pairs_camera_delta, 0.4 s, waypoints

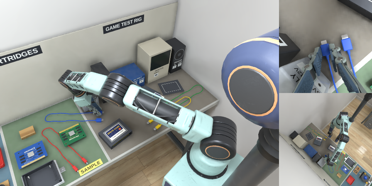R -226 95 1182, 32 55 77, 3 81 -59, 20. Base. Camera 965, 3 -68 -73

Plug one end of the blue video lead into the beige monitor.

position x=+9 y=-29 z=-45 rotation rx=+0.1 ry=-1.6 rz=-1.4 grip=-20 | base forward=+0 left=+0 turn_left=+0.0
